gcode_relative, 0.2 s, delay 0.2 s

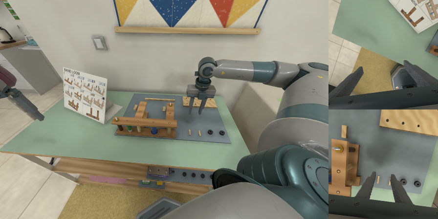R 444 -411 136, 0 0 -100, -53 -85 0, 46. L 632 336 252, 0 0 -100, 0 -100 0, 128. Base. Head -28 43. Camera 126 -39 583, 64 -34 -69, -47 -88 0

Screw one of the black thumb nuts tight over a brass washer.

T1 G91 G1 X-31.7 Y-19.6 Z-20.2
T2 G91 G1 X0.0 Y-0.3 Z0.1
